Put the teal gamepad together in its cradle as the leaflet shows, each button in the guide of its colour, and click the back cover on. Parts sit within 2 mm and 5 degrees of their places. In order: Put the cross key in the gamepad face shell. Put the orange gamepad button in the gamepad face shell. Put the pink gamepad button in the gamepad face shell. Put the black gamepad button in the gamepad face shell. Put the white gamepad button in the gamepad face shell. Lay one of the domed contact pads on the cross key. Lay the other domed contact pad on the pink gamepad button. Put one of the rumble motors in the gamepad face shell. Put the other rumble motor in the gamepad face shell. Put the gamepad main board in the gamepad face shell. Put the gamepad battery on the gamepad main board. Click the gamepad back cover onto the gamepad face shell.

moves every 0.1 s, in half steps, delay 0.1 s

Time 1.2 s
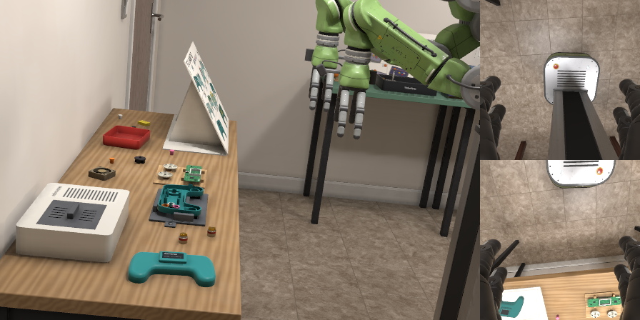C517 R561593693500600500492500400126t518426647i518574647m482574647r482426647e632558701 L570593631500600500508500600126t518574647i518426647m482426647r482574647e634556596

R502500500 L502500500
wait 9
B503501503
B511504512
B522509524
B532514535
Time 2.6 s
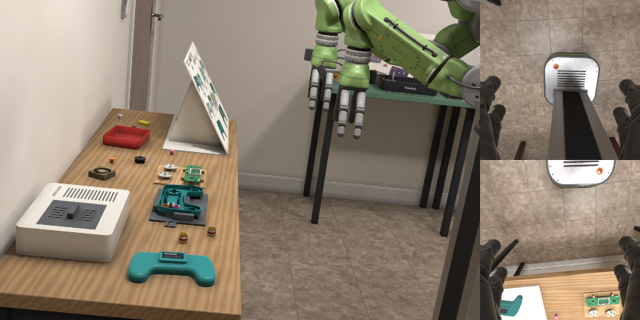C517 R558593691499600500494500400126t518426647i518574647m482574647r482426647e626559699 L569593629499600500506500600126t518574647i518426647m482426647r482574647e631556595

B541518544
R488502493 B549522553
B554525559
B556526562
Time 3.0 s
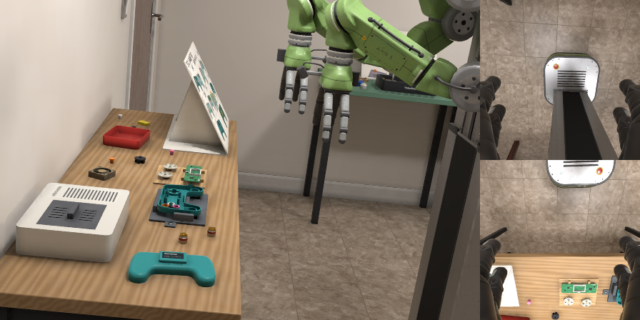C517 R533593671500600500508500400126t518426647i518574647m482574647r482426647e598558687 L553593611500600500492500600126t518574647i518426647m482426647r482574647e620556585

B557526563
L504498499 B556526562
B553524559
B547522553
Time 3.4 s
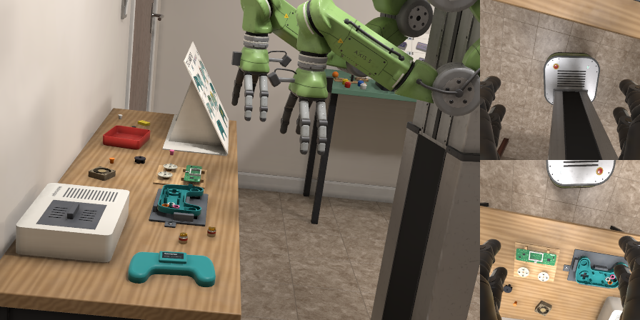C517 R506593639500600500526500403126t518426647i518574647m482574647r482426647e568558668 L537593584500600500474500597126t518574647i518426647m482426647r482574647e608556571

B540518545
B532514535
B522509524
B511504511
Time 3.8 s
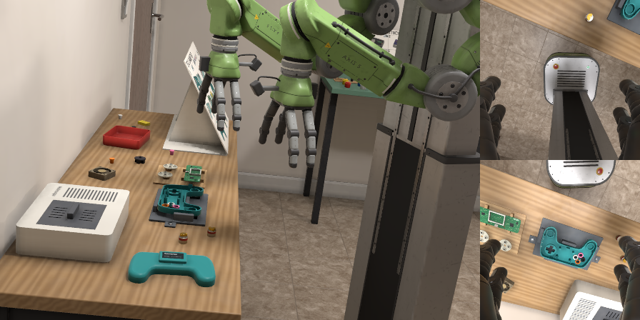C517 R492593615500600500538500407126t518426647i518574647m482574647r482426647e552558654 L529594564500600501462500593126t518574647i518426647m482426647r482574647e602556562

hold
hold
hold
hold
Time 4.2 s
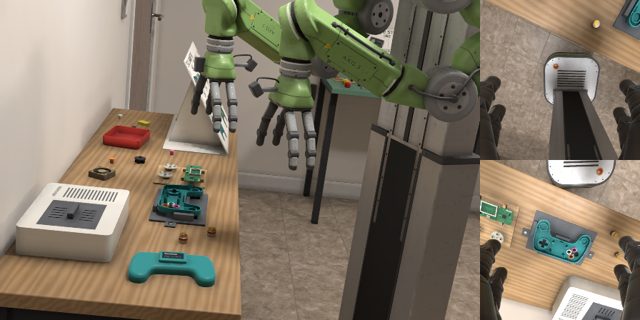C517 R492593614500600500539500408126t518426647i518574647m482574647r482426647e552558653 L529593563500600500461500592126t518574647i518426647m482426647r482574647e602556562

hold
hold
hold
hold
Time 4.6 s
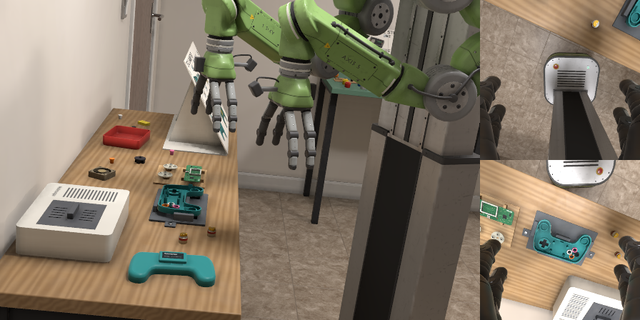C517 R491593613500600500539500408126t518426647i518574647m482574647r482426647e551558653 L529593563500600500461500592126t518574647i518426647m482426647r482574647e601556562

hold
R496504504t500504500i500496500m500496500r500504500
R487512504500502500500t500509500i500491500m500491500r500509500
R479520505500506500500t500512500i500489500m500489500r500511500
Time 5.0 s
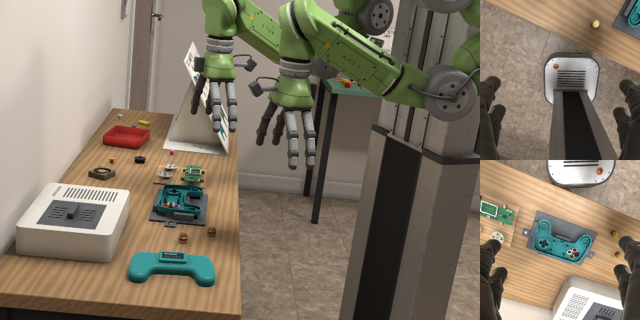C517 R491594614500600500539500408126t518429647i518571647m482571647r482429647e550559653 L529593563500600500461500592126t518574647i518426647m482426647r482574647e602556562

R472526506499508502500t500510500i500489500m500489500r500511500
R465534512499508502500t500507500i500489500m500489500r500511500e486518493
R459540515499508502500t500505500i500489500m500489500r500511500e484512492
R446544522499512502500t500505500i500489500m500489500r500511500e478508491
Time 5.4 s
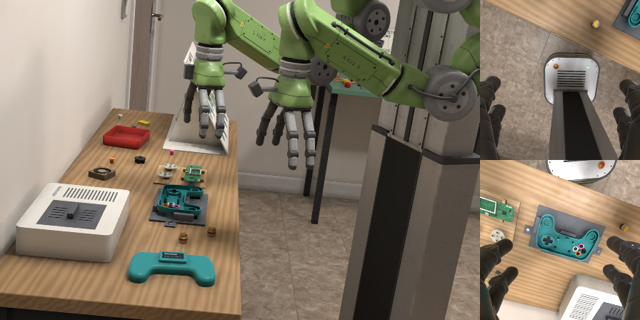C517 R484600616500600500533500406099t518441647i518557647m482557647r482443647e547563651 L529593563500600500461500592126t518574647i518426647m482426647r482574647e602556562

R436544528501516503500t500506500i500489500m500489500r500511500e470512489
R431538535500516504500t500507499i500489495m500489495r500511495
R431532539500516504500t500508500i500489491m500489491r500511491
R431524544500516504500t500509499i500488485m500488485r500512485
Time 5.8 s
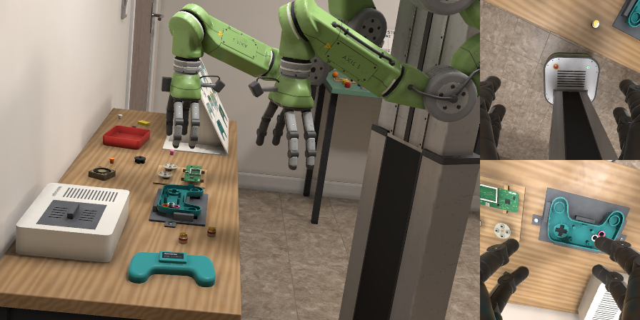C517 R470609622499600500523500403077t518449647i518542644m482542644r482458644e539566649 L529593563500600500461500592126t518574647i518426647m482426647r482574647e602556562

R431518548500518504500t500509495i500489488m500489488r500511488
R436512555500518504500t500509492i500490493m500490493r500510493
R444506562500518504500t500509489i500497498m500497498r500503498
R450506569500518504500t500511488i500496499m500496499r500504499
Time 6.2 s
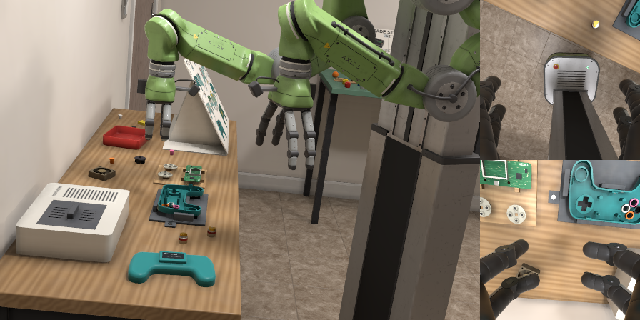C517 R456613632498600500511500401051t518461640i518529631m482529631r482472631e530567649 L529593563500600500461500592126t518574647i518426647m482426647r482574647e601556562

R453508571501518503500t500510492i500496499m500496499r500504499
R459514573501516503500t500508496
R462518575501516503500t500502502i500499500m500499500r500501500
R472526578500518504500t500499502i500491497m500491497r500509497
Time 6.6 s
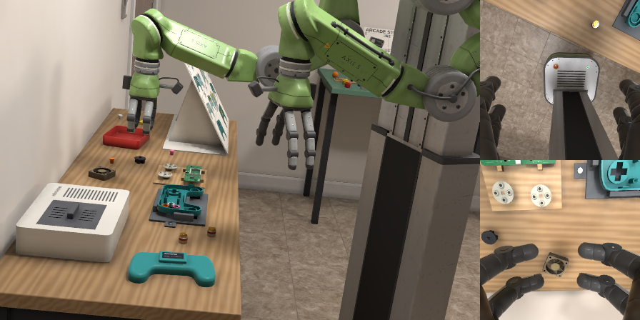C517 R446616648497600500498500400036t518473631i518525630m482525630r482475630e523568652 L529593563500600500461500592126t518574647i518426647m482426647r482574647e601556562

R479534581500518504500t500502499i500499500m500499500r500501500
R486538580503516504500t500503498i500501501m500501501r500499501
R489538575503516504500
R494540571501516503500
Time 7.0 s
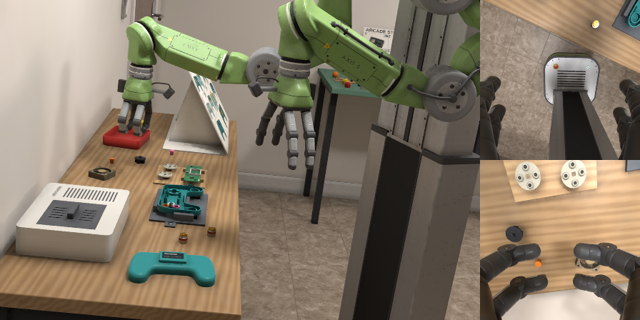C517 R441623665495600500486500401032t518475631i518523630m482523630r482477630e520570657 L529593563500600500461500592126t518574647i518426647m482426647r482574647e602556562

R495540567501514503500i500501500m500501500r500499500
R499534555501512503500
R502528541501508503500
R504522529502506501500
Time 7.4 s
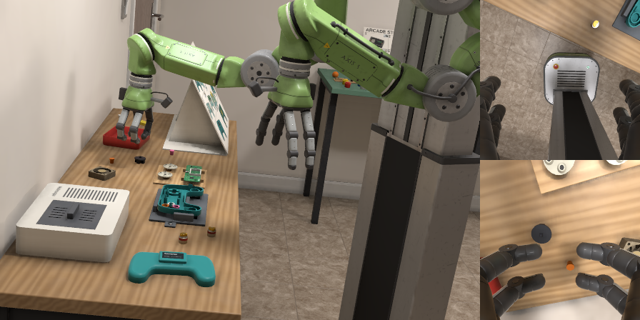C517 R440632678494600501476499403033t518475631i518524631m482524631r482476631e519572660 L529593563500600500461500592126t518574647i518426647m482426647r482574647e601556562

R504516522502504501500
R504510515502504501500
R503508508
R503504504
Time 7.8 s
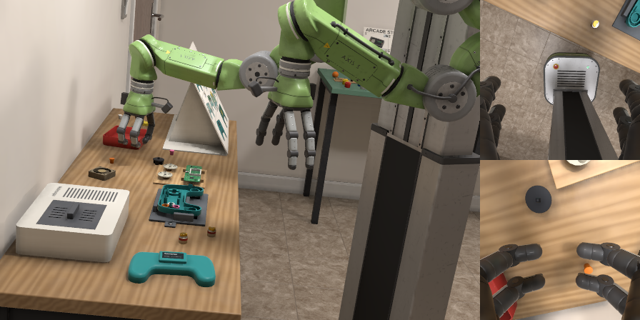C517 R440635682494600502473500404033t518475631i518524631m482524631r482476631e518573661 L529593563500600500461500592126t518574647i518426647m482426647r482574647e601556562

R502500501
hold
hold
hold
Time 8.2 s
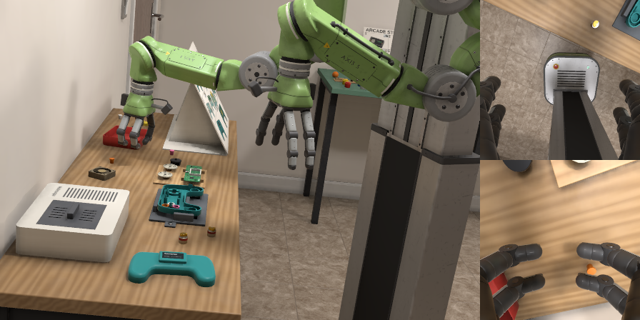C517 R440636682494600502473500404033t518475631i518524631m482524631r482476631e518573661 L529593563500600500461500592126t518574647i518426647m482426647r482574647e601556562

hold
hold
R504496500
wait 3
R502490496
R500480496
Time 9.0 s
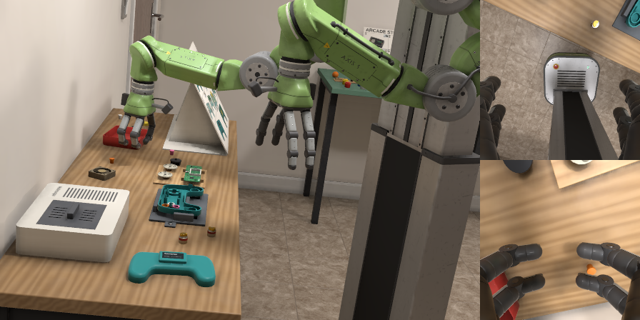C517 R440635682494600502473500404033t518475631i518524631m482524631r482476631e519573661 L529593563500600500461500592126t518574647i518426647m482426647r482574647e601556562

R501464498
R502450501
R503442499
R501444498500500500500
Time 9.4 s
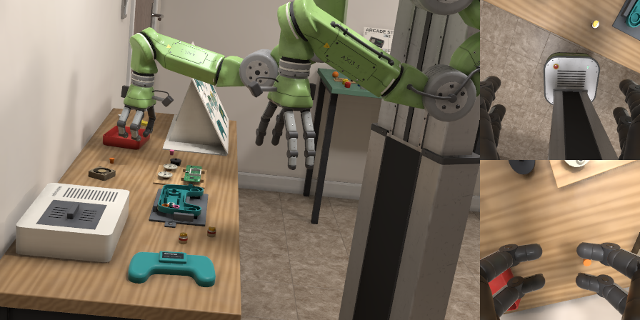C517 R440627682493600502473500404033t518475631i518524631m482524631r482476631e518570661 L529593563500600500461500592126t518574647i518426647m482426647r482574647e601556562

R501458498
R500474500
R502486501
hold
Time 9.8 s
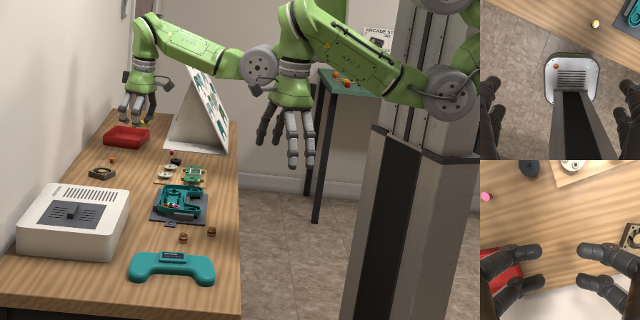C517 R440620682493600502473500404033t518475631i518524631m482524631r482476631e518568662 L529593563500600500461500592126t518574647i518426647m482426647r482574647e601556562

hold
hold
R512508499500496500500
R524518501500490500500
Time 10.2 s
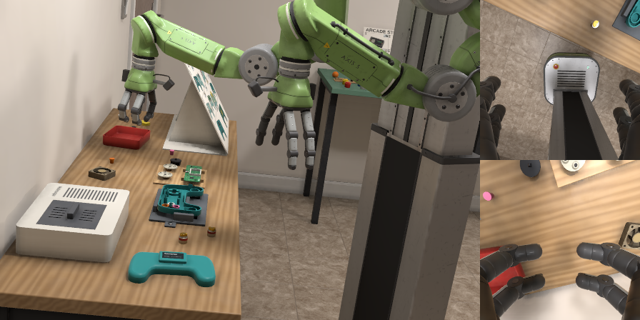C517 R440620682494600502474500404033t518475631i518524631m482524631r482476631e518569661 L529593563500600500461500592126t518574647i518426647m482426647r482574647e602556562

R545532505500480500500
R564540506499472502500
R580538506499464502500
R583532508500462500500
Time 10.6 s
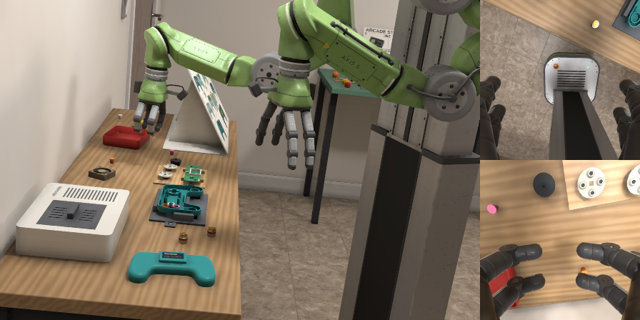C517 R452628683493600500493499400033t518475631i518524631m482524631r482476631e530573660 L529593563500600500461500592126t518574647i518426647m482426647r482574647e602556562

R571534506500468500500
R552534504500478500500
R529528501501488498500
R512518499501494498500
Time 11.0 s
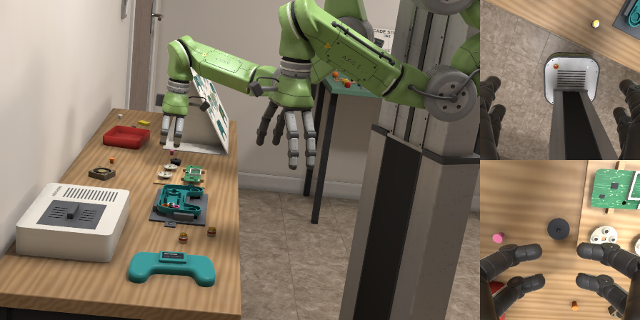C517 R464635684493600499511500401033t518475631i518524631m482524631r482476631e540576657 L529593563500600500461500592126t518574647i518426647m482426647r482574647e601556562

R503508499
R502502501
hold
hold
R500502500502504501500
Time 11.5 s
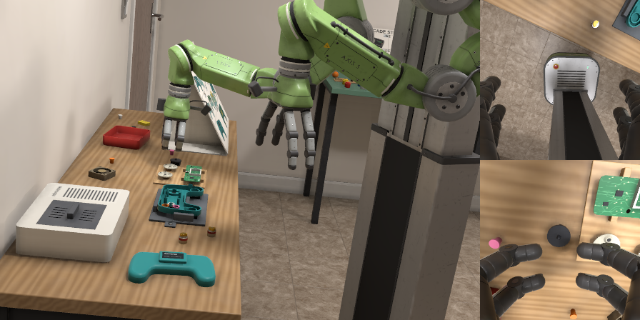C517 R464636684493600499512500401033t518475631i518524631m482524631r482476631e540576657 L529593563500600500461500592126t518574647i518426647m482426647r482574647e601556562

R499508502502506501500
R500518500500504500500
R500526500
R502530501
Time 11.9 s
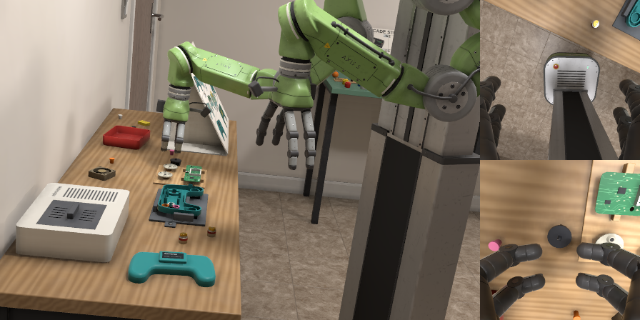C517 R464639684493600499509500400033t518475631i518524631m482524631r482476631e540577657 L529593563500600500461500592126t518574647i518426647m482426647r482574647e601556562

R503528499
R503522499
R503512499
R503504499
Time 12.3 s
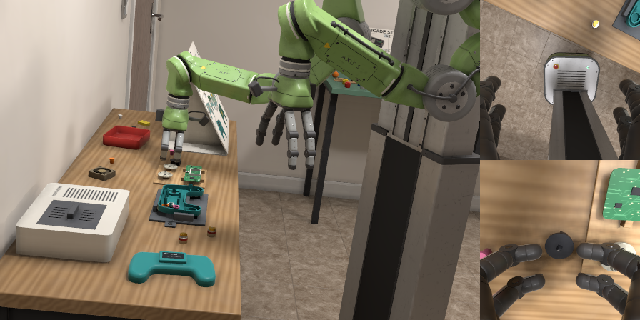C517 R464644684493600499509500400033t518475631i518524631m482524631r482476631e540578657 L529593563500600500461500592126t518574647i518426647m482426647r482574647e601556562

hold
hold
Rt500503500i500497500m500497500r500503500
Rt500509500i500491500m500491500r500509500
Rt500501499i500498499m500498499r500502499
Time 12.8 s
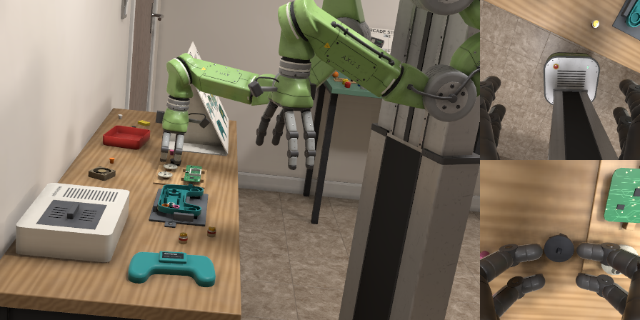C517 R464645684493600499509500400030t518477631i518523631m482523631r482477631e540578657 L529593563500600500461500592126t518574647i518426647m482426647r482574647e601556562

Rt500502499i500496498m500496498r500504498
hold
R500500500t500503499i500497499m500497499r500503499
Ri500496499
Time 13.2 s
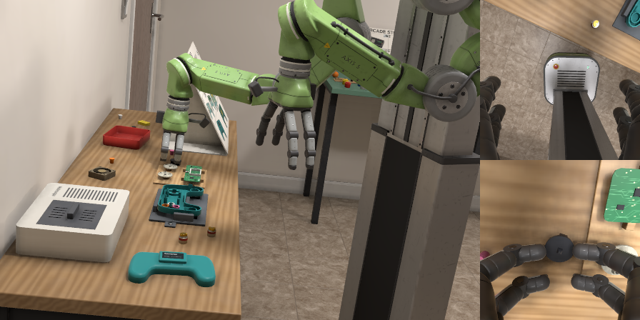C517 R464645684493600499509500400025t518479630i518520630m482518629r482482629e540578657 L529593563500600500461500592126t518574647i518426647m482426647r482574647e601556562

hold
hold
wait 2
R501492498
R501480494499494502500
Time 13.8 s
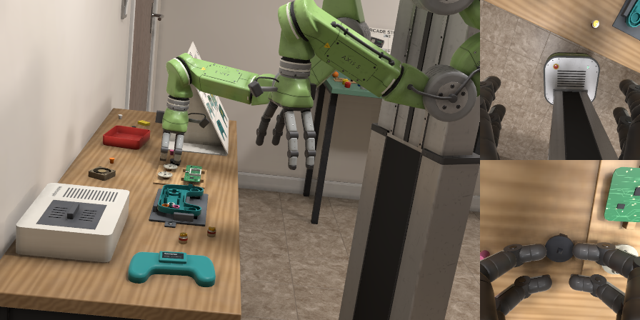C517 R464644684493600499509500400025t518480630i518520630m482517629r482483629e540578657 L529593563500600500461500592126t518574647i518426647m482426647r482574647e601556562

R496462485501482503500t500504499i500495498m500499500r500501500
R495450475501468503500
R492452462501452503500
R491462451499436502500e500482496
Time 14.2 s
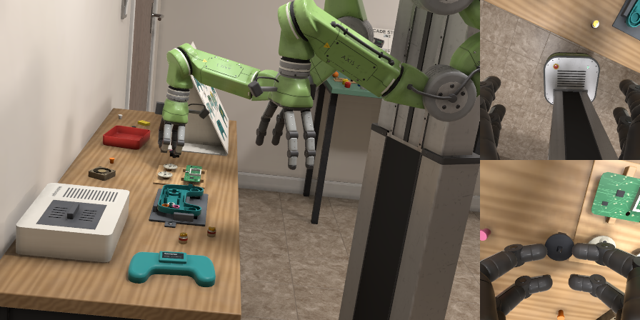C517 R462635679491600498531501405024t518480631i518520630m482516629r482484629e541576656 L529593563500600500461500592126t518574647i518426647m482426647r482574647e601556562

R490480439498422504500e501484494
R491492433497414505500e503488495 Le500500500
R497498431497412505500
R500498433496412504500
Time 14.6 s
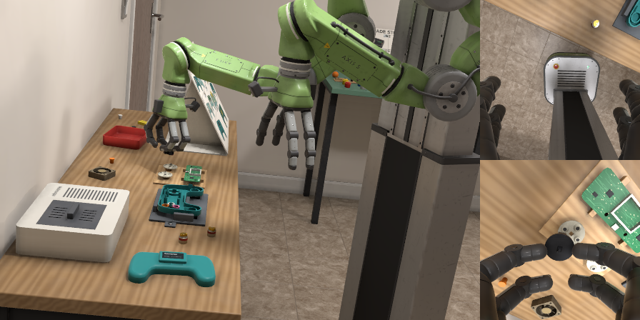C517 R460633665491599492580502440024t518480631i518520630m482516629r482484629e541573655 L529593563500600500461500592126t518574647i518426647m482426647r482574647e602556562

R506498436494410504500
R507498437494410504500
R511498438494410504500
R514498440494410504500
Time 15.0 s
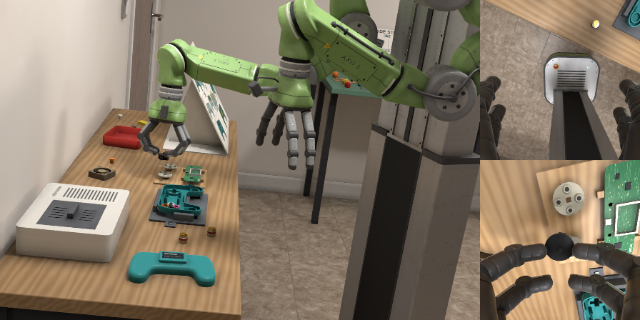C517 R462633651497599485600503502024t518480631i518520630m482516629r482484629e540572654 L529593563500600500461500592126t518574647i518426647m482426647r482574647e602556562

R517498444493410501500
R519498445494410499500
R521498445494410499500
R522498448494410499500
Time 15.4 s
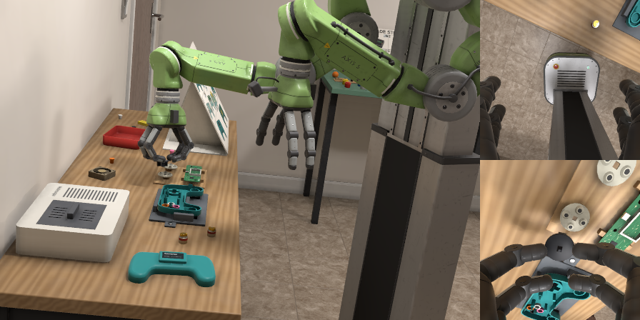C517 R466632639509598482577504563024t518480631i518520630m482516629r482484629e537569652 L529593563500600500461500592126t518574647i518426647m482426647r482574647e602556562

R522498451495410497500
R525498450494410495500
R526496453494410495500
R525498454496414496500
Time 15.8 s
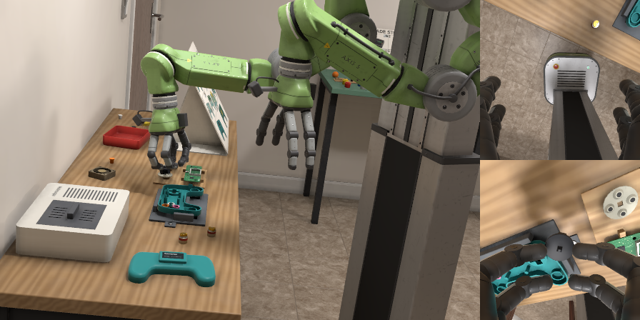C517 R471632629522597489522506597024t518480631i518520630m482516629r482484629e533566650 L529593563500600500461500592126t518574647i518426647m482426647r482574647e602556562

R524502461497422496500
R522504466497432496500
R517512475497448496500
R511520483499464497500
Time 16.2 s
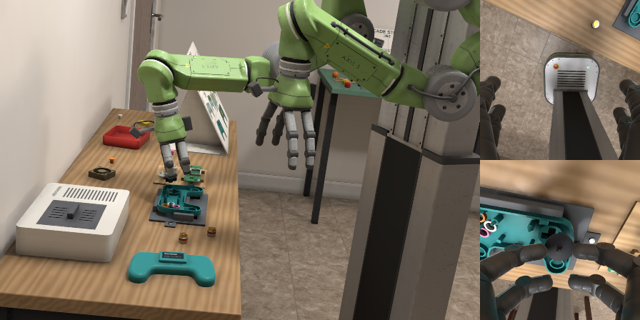C517 R475634622527596500472507596024t518480631i518520630m482516629r482484629e531563646 L529593563500600500461500592126t518574647i518426647m482426647r482574647e601556562

R509522491500480500500
R504514496500492500500
R503508499
hold
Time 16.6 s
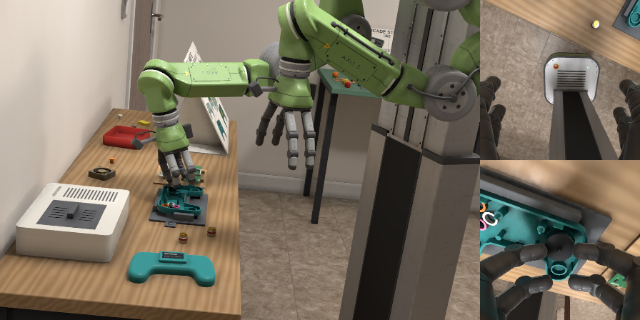C517 R476637620528596503463507593024t518480631i518520630m482516629r482484629e530564645 L529593563500600500461500592126t518574647i518426647m482426647r482574647e602556562

hold
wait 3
R501498503
hold
hold
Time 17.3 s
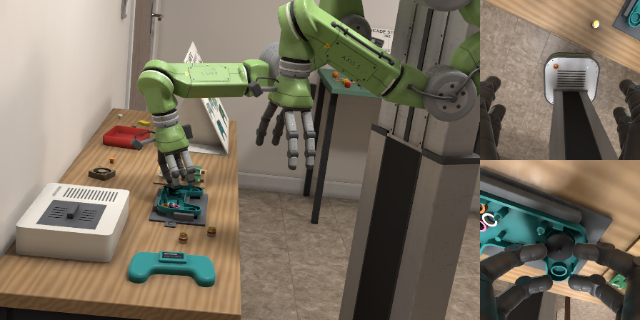C517 R476637620528596503463507593024t518480631i518520630m482516629r482484629e530564645 L529593563500600500461500592126t518574647i518426647m482426647r482574647e601556562

R502500501
hold
R503500499499502502500
R505500498499516502500
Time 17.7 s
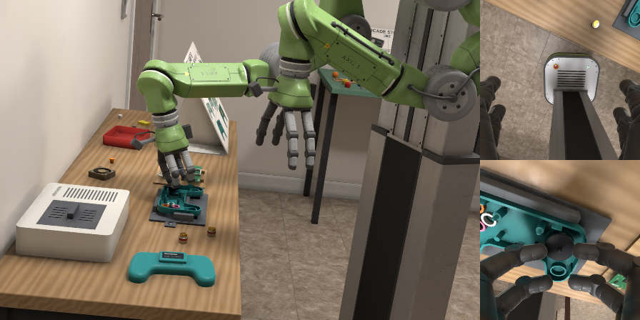C517 R476637620527596503464508593024t518480631i518520630m482516629r482484629e530564645 L529593563500600500461500592126t518574647i518426647m482426647r482574647e602556562

R509500500501528503500
R509500500501522503500
R507500499
R504500497
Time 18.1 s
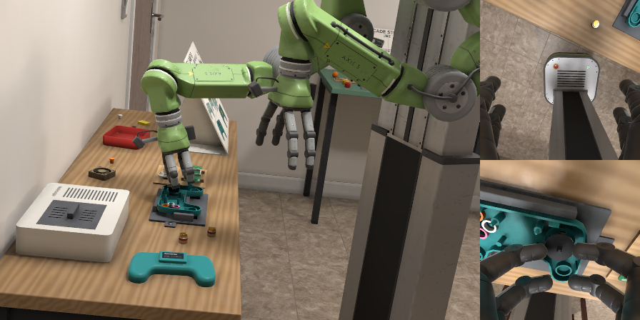C517 R477638620526597499477507597024t518480631i518520630m482516629r482484629e533566646 L529593563500600500461500592126t518574647i518426647m482426647r482574647e601556562

R503502499
R502502501
R501502503
R500500504
